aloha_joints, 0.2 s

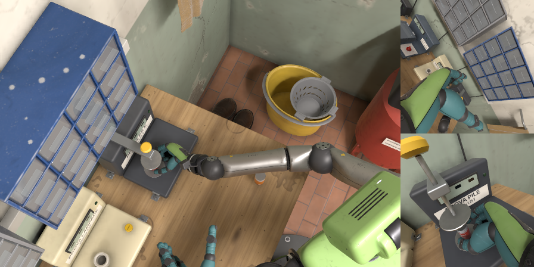R joints 54 -15 -79 59 3 -39 121, 558 351 922, 9 81 -58, 99 -11 1, 22, tips 15 21 124, 15 73 125, 6 44 72, -10 40 63, -22 40 58. L joints 77 115 16 139 -70 102 -18, 203 357 1453, 97 -21 -10, -16 -90 40, 96, tips 15 12 123, 21 -106 124, 4 -106 125, -13 -107 122, -28 -104 102. Camera 45 361 2440, 34 -12 -93, -41 -91 -4
[1.343, 2.011, 0.286, 2.425, -1.226, 1.788, -0.309, 1.00, 0.015, 0.012, 0.123, 0.021, -0.106, 0.124, 0.004, -0.106, 0.125, -0.013, -0.107, 0.122, -0.028, -0.104, 0.102, 0.936, -0.270, -1.387, 1.034, 0.056, -0.686, 2.114, 0.23, 0.015, 0.021, 0.124, 0.015, 0.073, 0.125, 0.006, 0.044, 0.072, -0.010, 0.040, 0.063, -0.022, 0.040, 0.058]

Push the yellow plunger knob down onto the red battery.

[1.341, 2.012, 0.287, 2.425, -1.225, 1.787, -0.309, 1.00, 0.015, 0.012, 0.123, 0.021, -0.106, 0.124, 0.004, -0.106, 0.125, -0.013, -0.107, 0.122, -0.028, -0.104, 0.102, 0.980, -0.188, -1.455, 1.143, 0.086, -0.717, 2.186, 0.27, 0.015, 0.017, 0.124, 0.015, 0.077, 0.125, 0.006, 0.043, 0.073, -0.010, 0.040, 0.065, -0.022, 0.040, 0.059]
